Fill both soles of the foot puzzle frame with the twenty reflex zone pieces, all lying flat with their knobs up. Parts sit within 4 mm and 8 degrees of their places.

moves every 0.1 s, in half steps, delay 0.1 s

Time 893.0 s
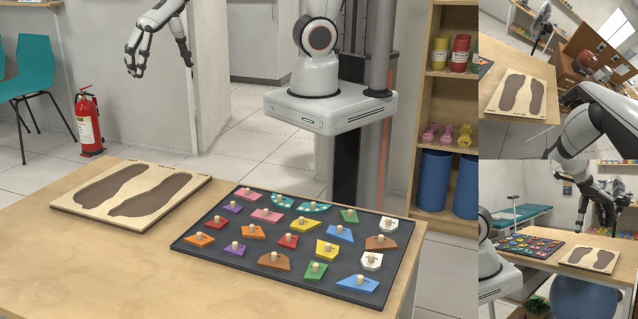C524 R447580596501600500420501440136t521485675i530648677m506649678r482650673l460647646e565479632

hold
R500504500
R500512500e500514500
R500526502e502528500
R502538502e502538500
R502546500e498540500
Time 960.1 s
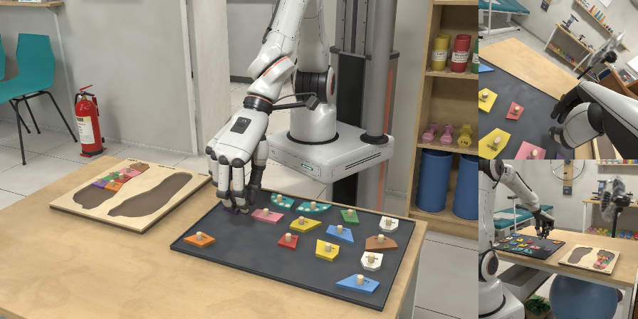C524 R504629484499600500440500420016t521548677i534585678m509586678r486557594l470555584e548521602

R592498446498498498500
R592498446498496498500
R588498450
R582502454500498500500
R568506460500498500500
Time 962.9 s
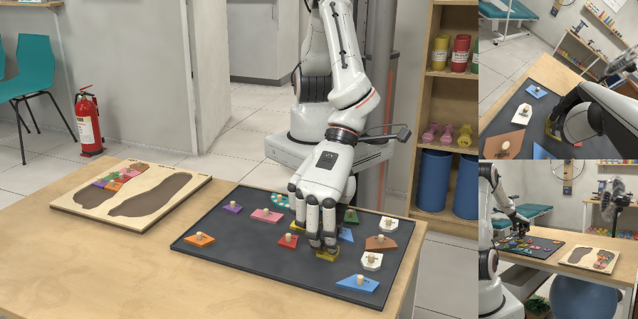C524 R542639460500600500442500419002t521554677i535578678m509577678r486557594l470555584e557530583

R496476504r500501496l501501497
R486462510t500506498i499496499m500497499r500500496l501501497
R472454516t500505499r500500496l500500497
R448460528
R428472540
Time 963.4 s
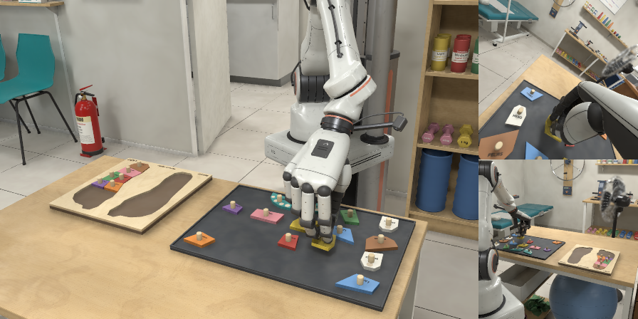C524 R539633462499600500442499419001t521555677i534578678m509576678r486557589l470556581e556528587

R412486548
R406494550500498500500
R406498550
R406498550
R404498550
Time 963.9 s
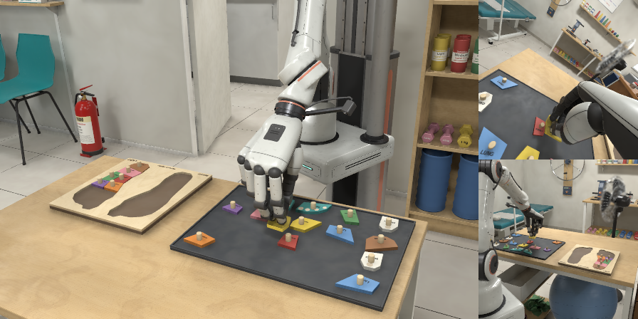C524 R516629474500600500443500418001t521555677i534578678m509576678r486557588l470556579e550523597

R404498550
R406498550
R406498552500500502500
R406496552
R406496550
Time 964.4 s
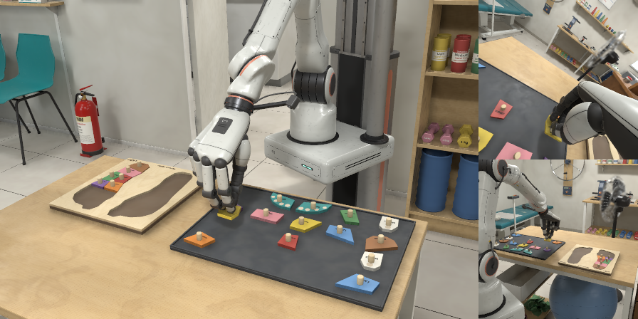C524 R490629487500600500443500418001t521555677i534578678m509576678r486557588l470556579e544522603

R404498550502500502500
R406498550
R406496552500498502500
R406498554
R404498552
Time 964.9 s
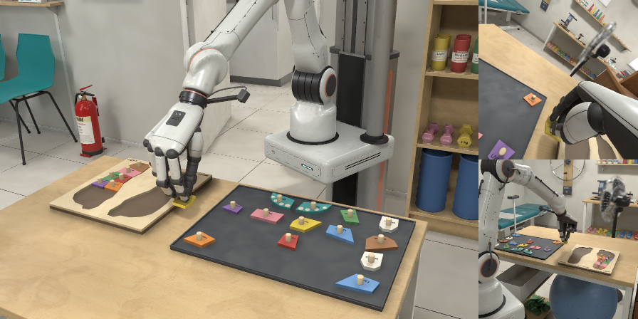C524 R464629500500600500444500417001t521555677i534578678m509576678r486557588l470556579e537522605

R406498550
R406498552
R406498552500500502500
R408498550
R408500550
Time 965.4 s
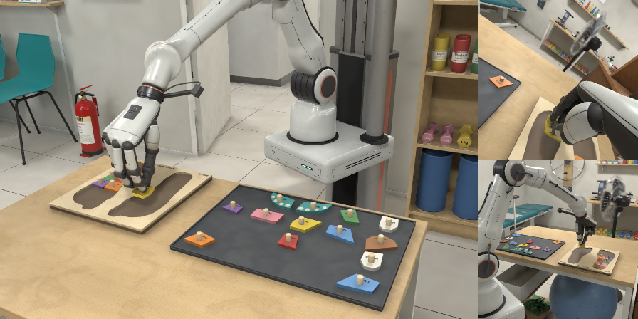C524 R438629514500600500445500417001t521555677i534578678m509576678r486557588l470556579e526526605

R416502546500500502500
R426506542
R440516534500500502500
R456524524
R476526514
